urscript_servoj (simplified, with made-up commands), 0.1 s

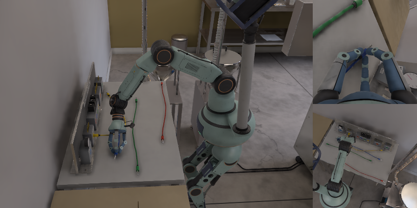R joints -5 48 90 -108 -54 103, 539 251 886, 4 79 -62, 88 26 39, 12, tips 0 -12 149, 10 6 147, -15 9 149. Torso joints 282. Base. Camera 437 1266 1856, -7 -82 -57, -100 7 2
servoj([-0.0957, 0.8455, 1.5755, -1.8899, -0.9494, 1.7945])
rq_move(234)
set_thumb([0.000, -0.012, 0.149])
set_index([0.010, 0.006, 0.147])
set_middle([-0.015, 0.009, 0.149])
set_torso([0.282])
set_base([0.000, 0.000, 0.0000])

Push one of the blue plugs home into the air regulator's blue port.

servoj([-0.0962, 0.8234, 1.5814, -1.9009, -0.9551, 1.8137])
rq_move(255)
set_thumb([0.000, -0.008, 0.148])
set_middle([-0.012, 0.005, 0.147])
set_base([0.000, 0.000, 0.0002])
